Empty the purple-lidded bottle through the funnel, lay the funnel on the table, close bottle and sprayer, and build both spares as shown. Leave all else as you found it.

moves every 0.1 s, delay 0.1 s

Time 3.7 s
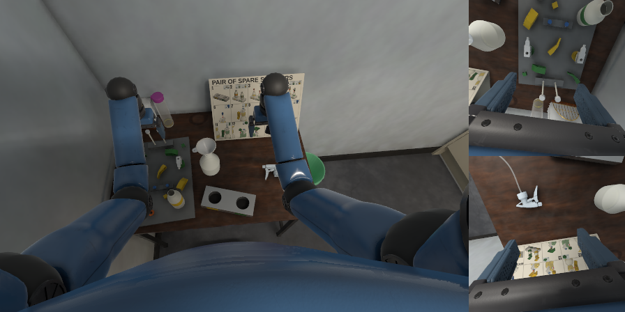C561 R529673369500600500401500489094e545638294 L422673364500600500401500489094e437635288

hold
L505501499501500500500
L512502498503500501500
L524504495507500501500
L538507491510500502500
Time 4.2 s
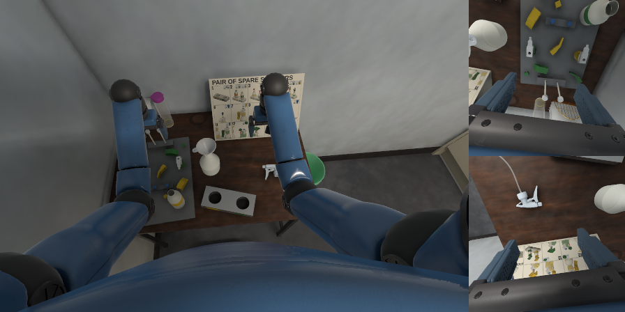C561 R529673369500600500401500489094e545638294 L426674363499600503401499489094e439636286

L551507486513500502500
L559505481515500502500
L558504479514500501500
R500499499 L552503480511500500500
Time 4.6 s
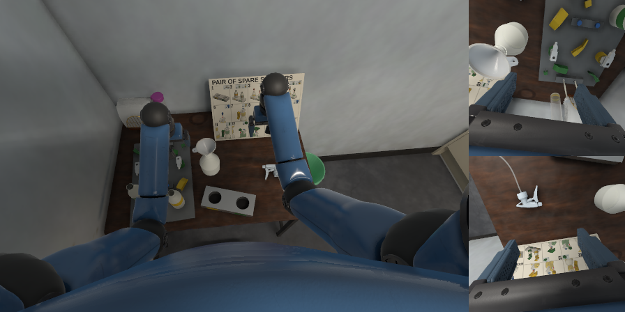C561 R529673369500600500401500489094e545638294 L448677357496597523401498489094e447644270

L539502484508500499500
L525501489505501499500
L513501494503501499500
hold
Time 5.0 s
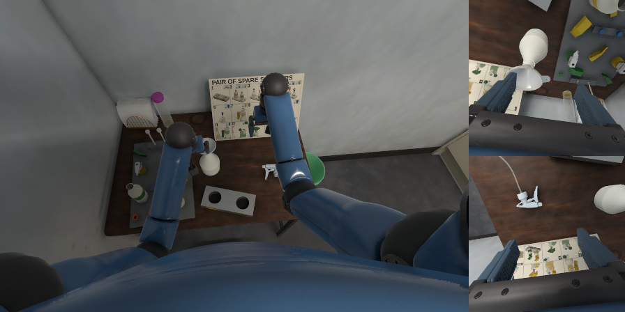C561 R529673369500600500401500489094e545638294 L464678351496594534401500489094e451647257

hold
L500499500
hold
B502500497
B507498490
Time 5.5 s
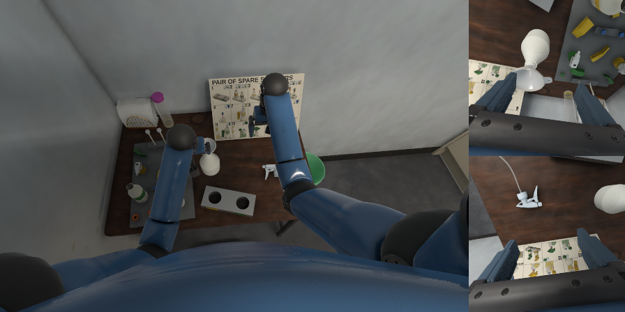C561 R529673369500600500401500489094e545638294 L464678350496594534401500489094e451648256

B514497481
B521495473
B526494466
B529493461
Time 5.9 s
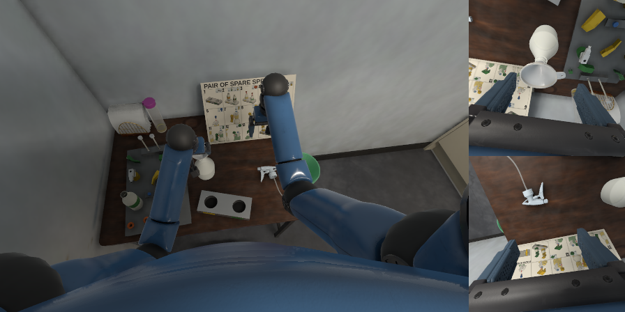C561 R529673370500600500401500489094e546638296 L464677351497594535401500489094e451648258

L501501502 B531492458
B530492458
B528493461
B525494465
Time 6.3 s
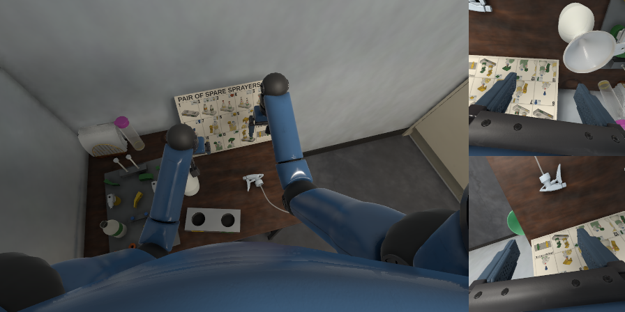C562 R529673369500600500401500489094e545638294 L464678350497594534401500489094e451648255

B521495471
B515497479
B508498489
hold
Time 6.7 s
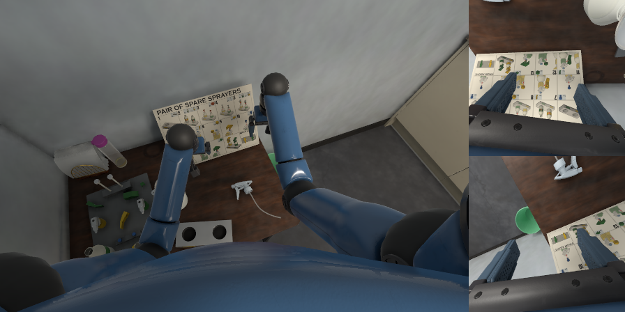C562 R529674369500600500401500489094e545638293 L464678350496594534401500489094e450648255

hold
hold
hold
hold
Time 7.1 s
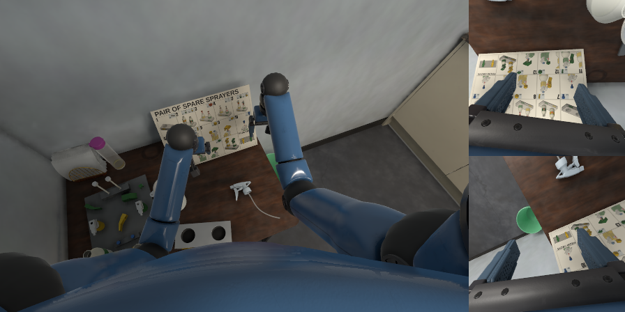C561 R529673369500600500401500489094e545638295 L464677351497594534401500489094e451648257

hold
R500502501 L500502501
R500506499e500506500 L500506499e500506500
R500512498e500514500 L500512498e500514500
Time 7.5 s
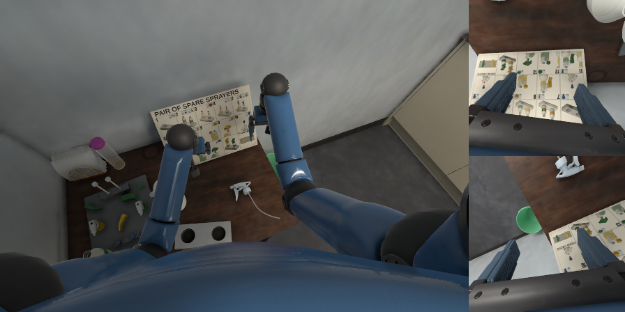C562 R529674369500600500401500489094e545638294 L464678350497594534401500489094e450648255

R500519499e500520500 L500519499e500520500
R500524500e500521499 L500524500e500521499
R500524501e500521499 L500524501e500521499
R500523501e500521500 L500523501e500521499
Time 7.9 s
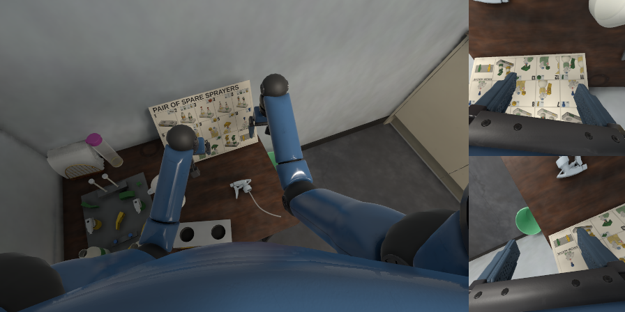C561 R529674369500600500401500489094e545638294 L464679350497594534401500489094e451648256

R500520500e500521500 L500521500e500521500
R500520499e500521500 L500521499e500521500
R500520499e500521500 L500520499e500521500
R500521499e500521500 L500520499e500521500
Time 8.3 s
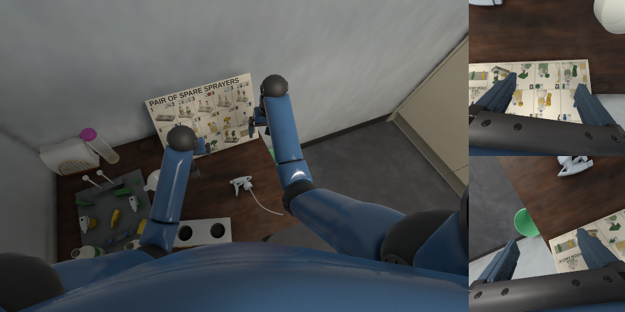C561 R529675369500600500401500489094e545638294 L464679350497594534401500489094e450648256

R500520500e500521500 L500520500e500521500
R500520500e500521500 L500520500e500521500
R500520500e500520500 L500520500e500521500
R500517500e500520501 L500518500e500520501
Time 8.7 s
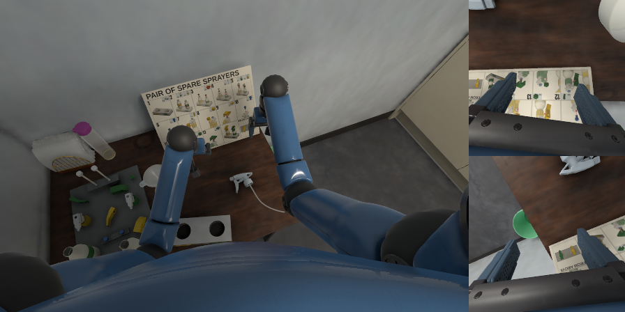C561 R529675369500600500401500489094e545638294 L464679350497594534401500489094e450648256

R500511500e500518502 L500512500e500518502
R500505500
R500501500 L500500500
hold
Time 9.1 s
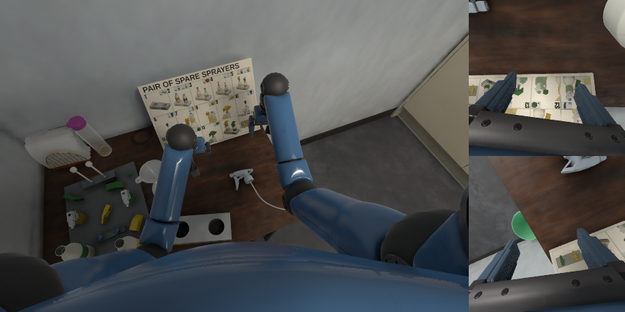C561 R529673369500600500401500489094e545638294 L464677350497594534401500489094e451647256

hold
hold
L493497502501498500500
L485493505502497500491
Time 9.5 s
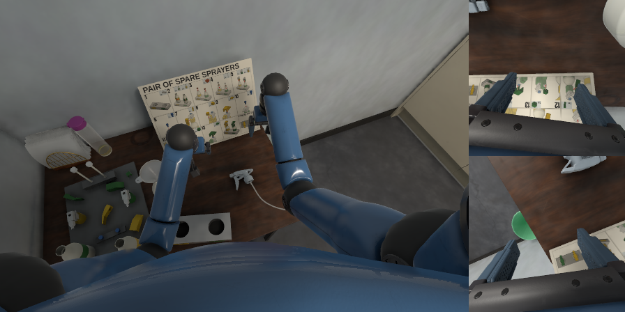C561 R529673369500600500401500489094e545638294 L464678350497594534401500489094e451648256

L473487509503495500500
L461482513504493500483
L450478516505491500500
L442478517505491501484
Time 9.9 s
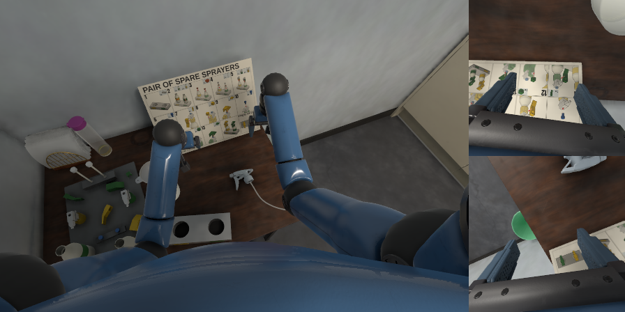C561 R529673369500600500401500489094e545638294 L453672354494592538402501482088e449647258

L438480515504491502500
L436484512504491502500
L434491508506491503500
L433498504508490504500
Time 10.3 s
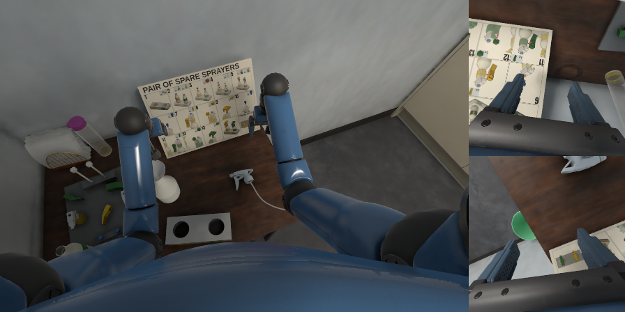C561 R529673369500600500401500489094e545638294 L426664360487589543405501469072e444646264

L434505500510490505500
L435511497511489507500
L438517493513487509500
L443520492516486510500
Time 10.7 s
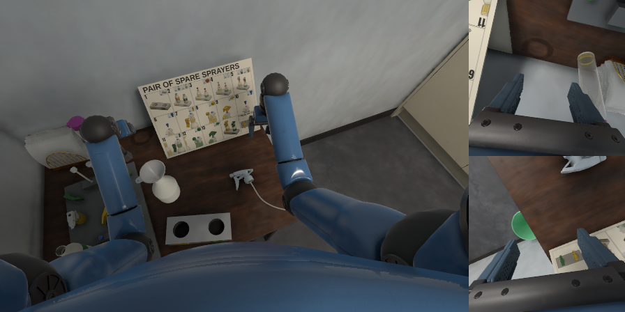C561 R529673369500600500401500489094e545638294 L397665361474582552411500455072e439646261

L453521491516487511500
L465518492514487510500
L478512495510490508500
L489506498507494505500
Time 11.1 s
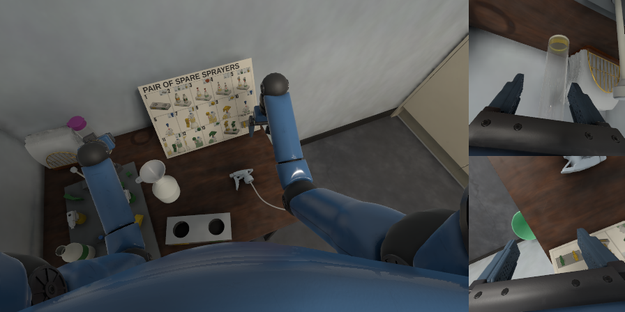C561 R529673369500600500401500489094e545638294 L376674357452564560422500438072e441648252

L497503499504497503500
hold
hold
L500500500
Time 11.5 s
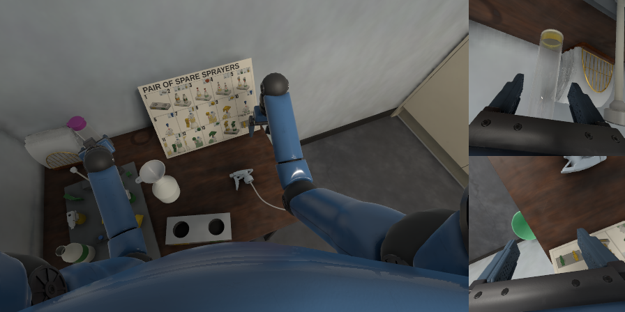C561 R529673369500600500401500489094e545638294 L373675357445557561425500433072e442648250

hold
L498500502
L495499505
L492499509
L489500512
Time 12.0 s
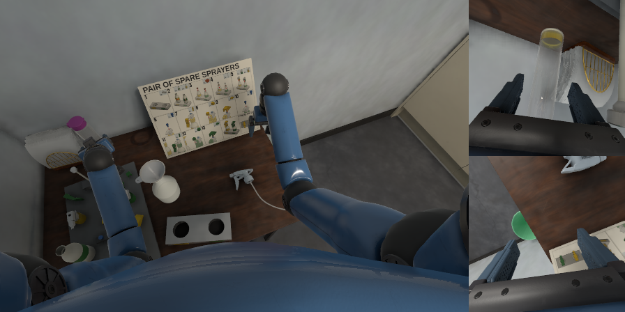C561 R529673369500600500401500489094e545638294 L372675358445557561425500433072e441648251

L488504514
L489508513
L491511511
L492514509500499499500
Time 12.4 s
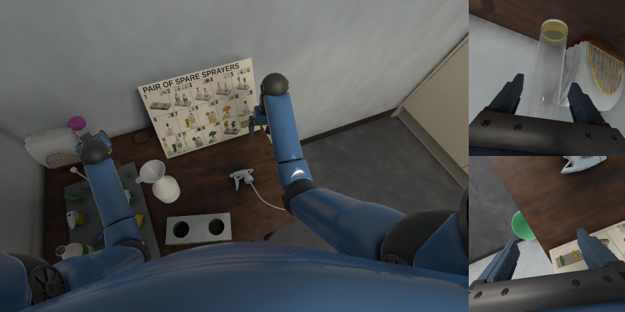C561 R529673369500600500401500489094e545638294 L367677363445557561425500433072e438647258

L494514507
L495511505
L497507503
L498503503
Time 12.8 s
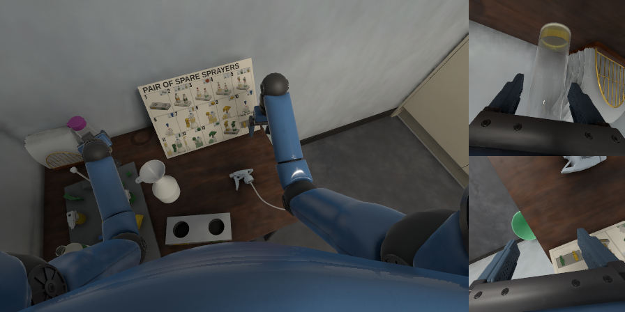C561 R529673369500600500401500489094e545638294 L363684367445558560426500433072e435646262

L499501502
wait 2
L500500499500500500460
L500500499500500500460
L500500500500500500460
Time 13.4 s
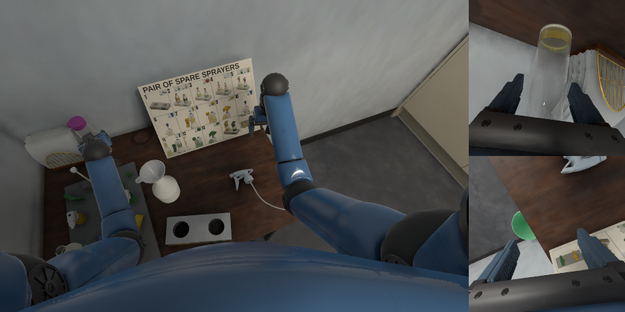C561 R529673369500600500401500489094e545638294 L363684367445558561426500433072e435645262

hold
L500500500500500500460
L500500500500500500490
L500500500500500500490
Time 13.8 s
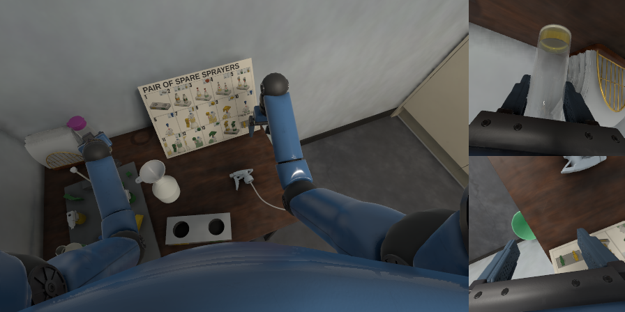C561 R529673369500600500401500489094e545638294 L363684368445558561426500433053e435645263

L500500500500500500490
hold
hold
hold
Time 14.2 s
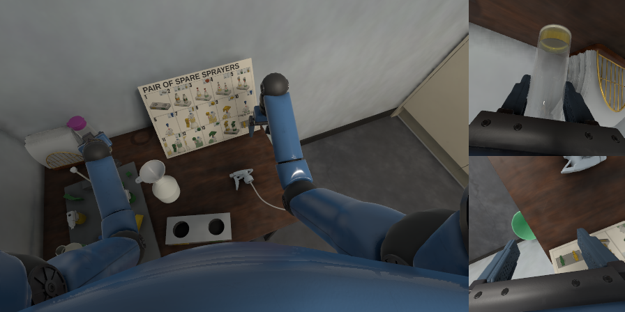C561 R529673369500600500401500489094e545638294 L363684368445558561426500433052e435645263

hold
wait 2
R494499501500504502500 L500496500
R487499502499510504491 L501490499499501501500
R476497504498517508500 L506481499496505504500
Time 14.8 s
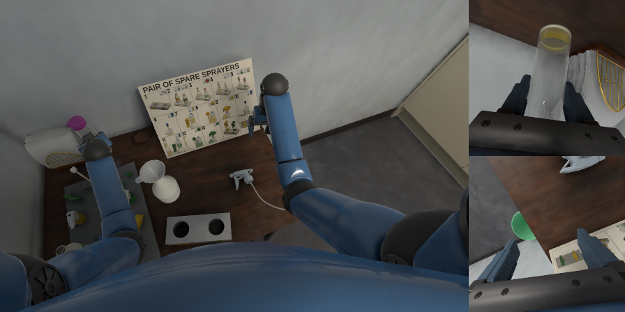C561 R527673369498600500400498494094e545638295 L363683367445558560426500433052e435645262

R466494505497524512483 L512474499493509507500
R458489505494529515500 L522469497489513512500
R452483504491533518494 L533467495486517516500
R449477502489534518500 L543470493485521519500
